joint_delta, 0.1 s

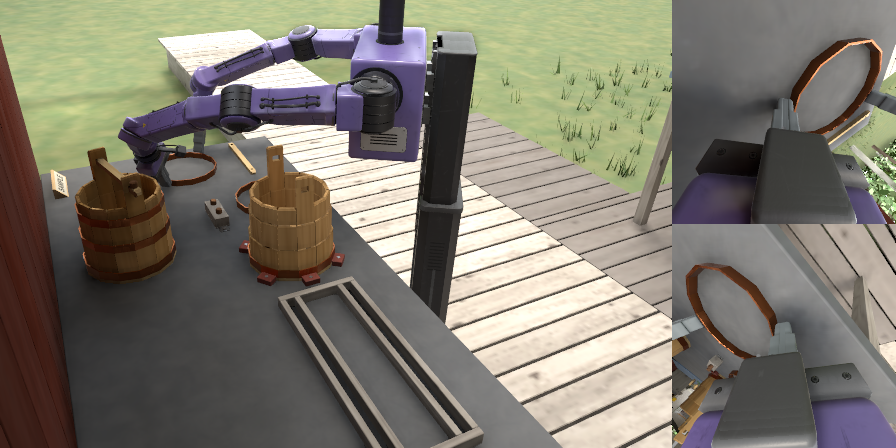R joints 84 32 75 59 -38 -71 39, 634 -166 822, 3 46 -89, -7 -88 -46, 0. L joints 91 6 45 36 -1 -72 23, 652 67 823, -4 -46 -89, -7 -88 46, 0. Torso joints 729. Base. Camera -2 1465 1595, 10 -85 -52, -99 -13 1

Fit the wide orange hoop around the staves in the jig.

R499487495498496512505500 L490482499483501503504500 B500500500
